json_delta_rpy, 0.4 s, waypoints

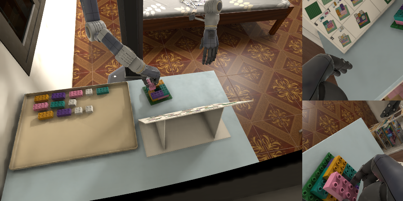R 475 125 86, 19 7 -98, -36 93 0, 14, tips 15 26 124, 15 66 125, 6 45 62, -10 42 56, -22 41 51. L 303 411 132, 0 0 -100, -100 0 0, 96, tips 15 12 123, 21 -106 124, 4 -106 125, -12 -107 122, -28 -104 102. Base. Camera 1063 81 836, -55 4 -84, 2 100 4

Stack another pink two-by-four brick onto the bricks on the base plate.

{"right": {"position": {"x": -0.3, "y": 0.0, "z": -5.8}, "rotation": {"roll": 0.0, "pitch": 0.0, "yaw": 0.2}, "grip": 0.00, "thumb": {"thumb_x": 3.3, "thumb_y": 32.1, "thumb_z": -12.6}, "index": {"index_x": 6.0, "index_y": -32.7, "index_z": -14.8}, "middle": {"middle_x": 0.0, "middle_y": -0.4, "middle_z": 0.3}, "ring": {"ring_x": -0.1, "ring_y": -0.2, "ring_z": 0.1}, "little": {"little_x": 0.3, "little_y": 0.0, "little_z": -0.1}}, "left": {"position": {"x": 0.0, "y": 0.2, "z": -0.2}, "rotation": {"roll": 0.1, "pitch": 0.0, "yaw": 0.0}, "thumb": {"thumb_x": 0.0, "thumb_y": -0.2, "thumb_z": 0.1}, "index": {"index_x": 0.0, "index_y": 0.3, "index_z": 0.1}, "middle": {"middle_x": 0.0, "middle_y": 0.2, "middle_z": 0.0}, "ring": {"ring_x": -0.1, "ring_y": 0.0, "ring_z": 0.0}}, "base": {"forward": -0.1, "left": -0.1, "turn_left": 0.0}}
